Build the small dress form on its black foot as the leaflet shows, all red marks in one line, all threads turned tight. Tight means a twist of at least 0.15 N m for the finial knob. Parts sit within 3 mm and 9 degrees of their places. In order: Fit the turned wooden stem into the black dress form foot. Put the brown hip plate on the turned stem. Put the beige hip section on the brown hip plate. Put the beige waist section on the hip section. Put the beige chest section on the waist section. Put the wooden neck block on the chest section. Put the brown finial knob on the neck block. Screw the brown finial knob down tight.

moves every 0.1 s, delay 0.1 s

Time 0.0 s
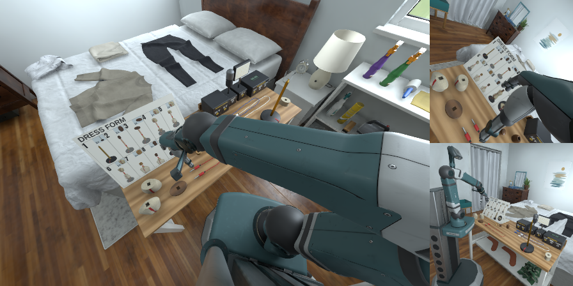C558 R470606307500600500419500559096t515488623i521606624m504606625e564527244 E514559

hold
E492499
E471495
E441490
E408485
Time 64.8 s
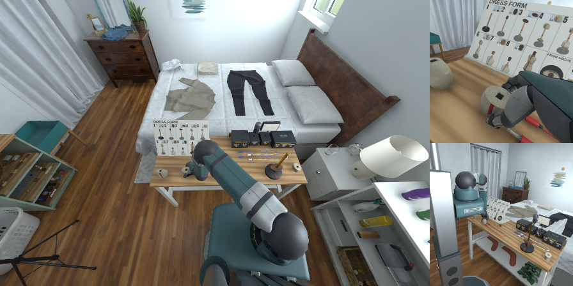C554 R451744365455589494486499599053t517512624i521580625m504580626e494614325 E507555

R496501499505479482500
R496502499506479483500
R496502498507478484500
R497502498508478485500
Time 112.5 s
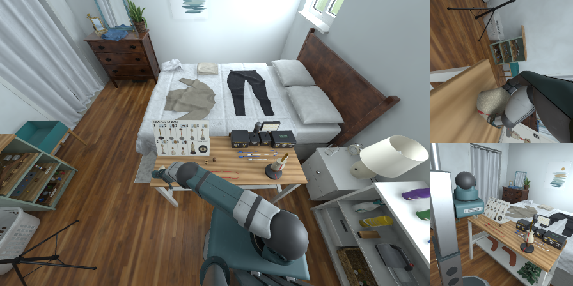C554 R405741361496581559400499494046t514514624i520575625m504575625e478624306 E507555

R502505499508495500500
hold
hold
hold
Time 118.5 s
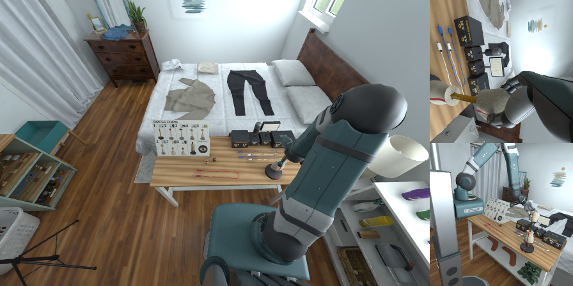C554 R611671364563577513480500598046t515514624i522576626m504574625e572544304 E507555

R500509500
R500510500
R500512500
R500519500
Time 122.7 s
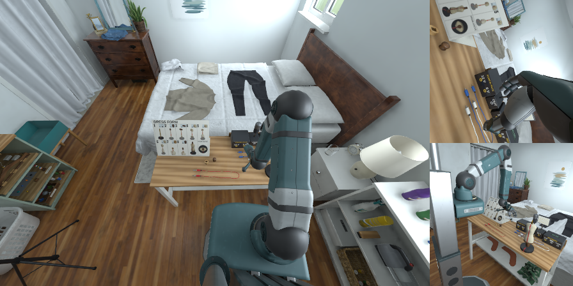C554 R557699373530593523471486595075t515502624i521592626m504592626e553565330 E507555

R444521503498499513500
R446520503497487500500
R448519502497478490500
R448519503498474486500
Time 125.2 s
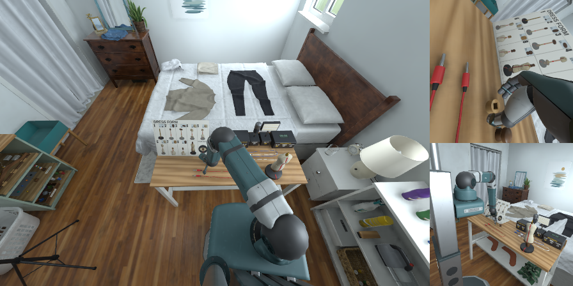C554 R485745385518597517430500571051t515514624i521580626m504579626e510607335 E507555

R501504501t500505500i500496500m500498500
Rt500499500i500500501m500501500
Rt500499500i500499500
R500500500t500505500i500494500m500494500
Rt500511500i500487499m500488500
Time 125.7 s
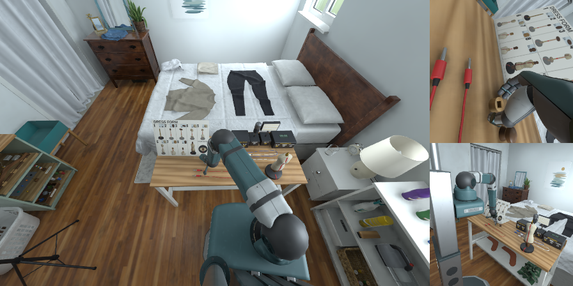C554 R485747385518597518430500572047t515516624i521577626m504578625e510611335 E507555

Rt500511500i500487499m500488500
Rt500510500i500494500m500489500
Rt500501500i500498500m500495500
Rm499500500
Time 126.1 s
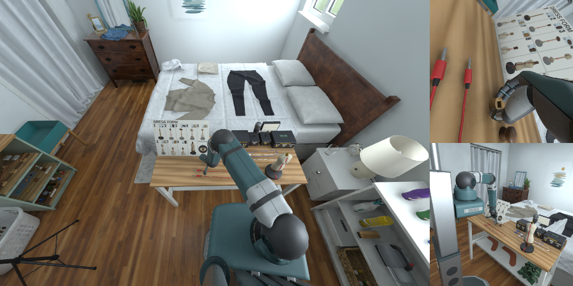C554 R485747385518597518430500571026t515526624i521566625m504566625e510611335 E507555

R500500500499501501500t500502499i500497499m500500499
R501500501496507504500t500504499i500498499
R501500502493514508500t500505499i500497499m500498499
R502500503492519511500
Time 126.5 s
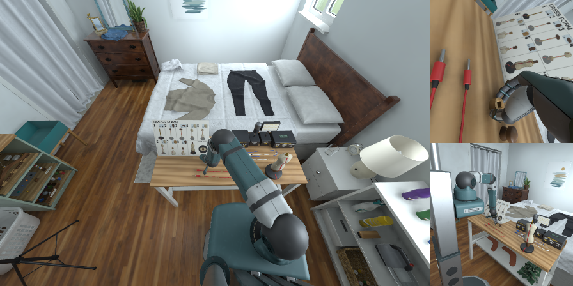C554 R485747385516598515433500574026t515525624i521566625m504566625e510610335 E507555

R502500502492521513500
R503500502493522514500
R503500501493522514500
R503501501494522515500
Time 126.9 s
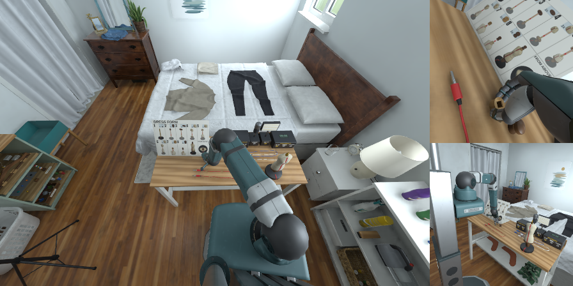C554 R486747386497600500462499593025t515526624i521565625m504566625e513611337 E507555

R503501501496521515500
R503501500498518513500
R503501499498514510500
R502501499499508506500
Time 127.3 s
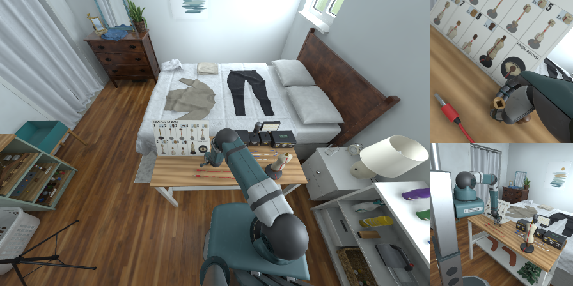C554 R486747386477597498490500599025t515526624i521565625m504566625e514612337 E507555

hold
hold
hold
hold
R499490500501495496500
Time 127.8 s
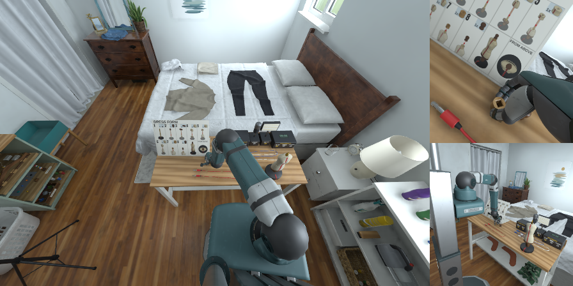C554 R486747386473596499494500600025t515526624i521565625m504566625e514612337 E507555

R499477500501490492500
R504465498502487489500
R511457495502487489500
R521450492501494493500
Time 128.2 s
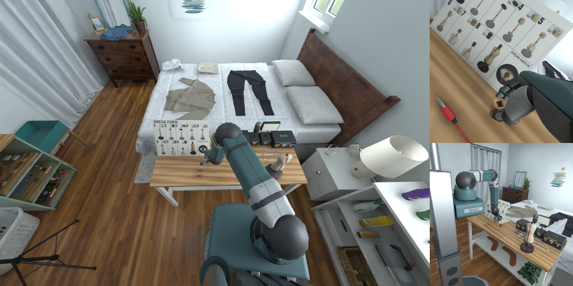C554 R489734385487599498478499597025t515526624i521565625m504566625e515598336 E507555

R530445490500501497500
R535444488500505499500
R536444488500507500500
R538444488499508500500
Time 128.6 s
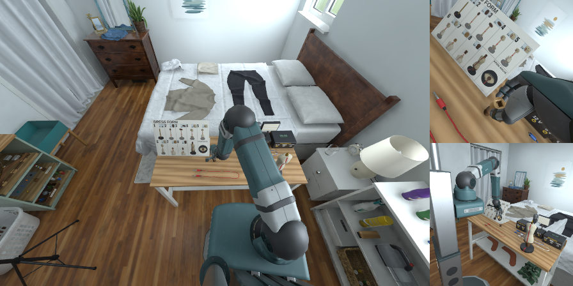C554 R502711380489599499482499598025t515526624i521565625m504566625e524574331 E507555

R539444489499508500500
R541445489499508500500
R542447489499509500500
R545450489500510500500
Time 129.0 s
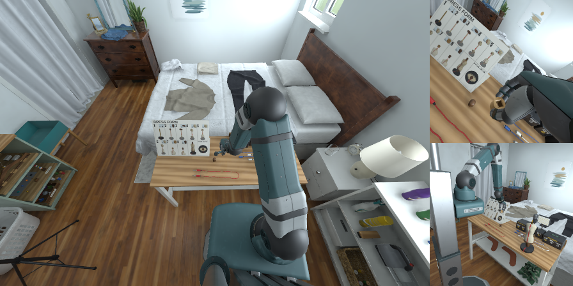C554 R518687375489599500494499600025t515526624i521565625m504566625e535552318 E507555

R549454490500511500500
R557467493499514500500
R564481496499516500500
R569492499499517500500
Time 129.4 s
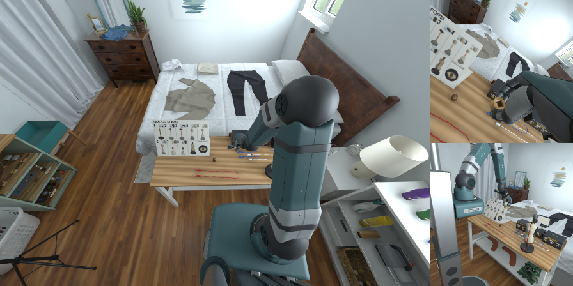C554 R541673371489599502513500599025t515526624i521565625m504566625e547541306 E507555

R572497500500517499500
R572499498500517499500
R573500496500518500500
R573500495500518500500
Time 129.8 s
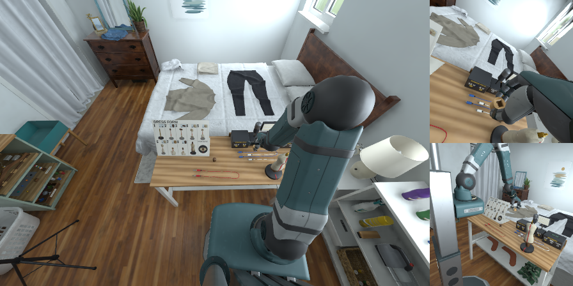C554 R565672370490599504534500594025t515526624i521565625m504566625e555540304 E507555

R573499494500517499500
R573499492500516499500
R571499491500516499500
R563499492500514500500
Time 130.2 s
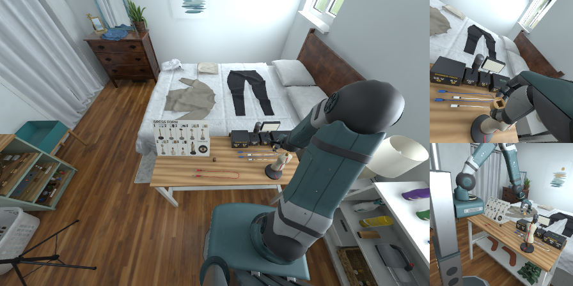C554 R597672367491599506558500582025t515526624i521565625m504566625e569542302 E507555

R551499493500511500500
R534499495500507499500
R518500497
R508500498
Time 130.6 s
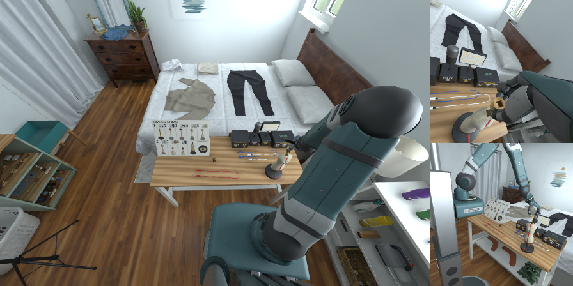C554 R612671365492599507566500575025t515526624i521565625m504566625e575543301 E507555

R504500499500501500500
R502500499
hold
hold
hold
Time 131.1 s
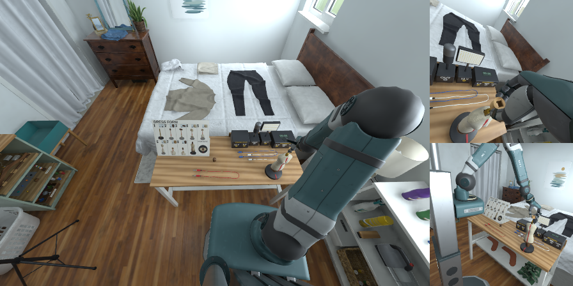C554 R613671365492599507567500574025t515526624i521565625m504566625e576543300 E507555

hold
R500507500502503501500
R500513500503506503500
R501514500
R501511500501502501500
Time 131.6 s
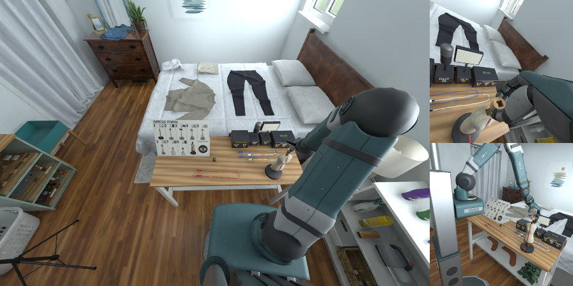C554 R613675365490599510571500571025t515526624i521565625m504566625e577545302 E507555

R500508500
R500507499
R500507500
R500507500
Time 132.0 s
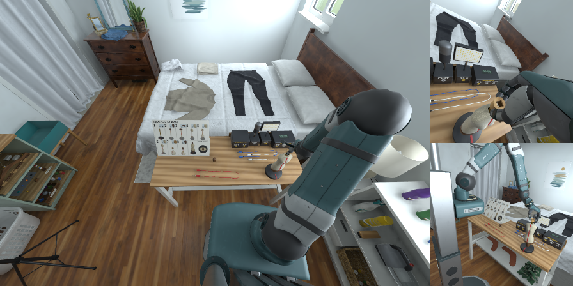C554 R613678365490599511571500570025t515526624i521565625m504566625e579547305 E507555

R500507500
R500507500
R500507500
R500507500
